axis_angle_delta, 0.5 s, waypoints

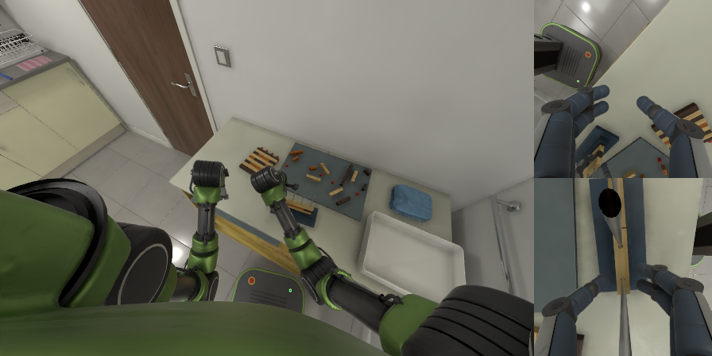R 461 20 91, -6 -25 -97, -99 14 3, 34, tips 0 -26 146, 12 24 147, -12 24 147. L 414 268 156, 0 0 -100, 92 39 0, 35, tips 0 27 146, 12 -25 147, -12 -26 147. Base. Camera 101 16 800, 53 11 -84, 21 -98 0

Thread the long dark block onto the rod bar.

right position: -0.4 -1.9 3.4; gripper: 3.5; thumb: 0.0 -0.1 0.0; index: 0.0 0.2 0.0; middle: 0.0 0.1 0.0
left position: 0.9 -1.3 -0.3; gripper: 3.5; thumb: 0.0 0.1 0.0; index: 0.0 0.0 0.0; middle: 0.0 0.0 0.0
base: 0.0 0.0 0.0
